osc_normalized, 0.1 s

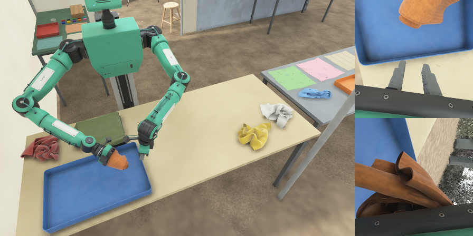R 703 -124 885, 60 68 -42, 2 51 86, 4. L 715 -16 936, -8 -25 -97, -97 25 1, 30. Base. Camera 1391 -37 1870, -66 22 -72, 33 94 -2

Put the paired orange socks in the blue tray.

[0.007, -0.004, -0.008, -0.011, 0.003, -0.002, 0.99, 0.003, -0.003, -0.012, 0.004, -0.002, 0.006, 0.45, 0.000, 0.000, 0.000]
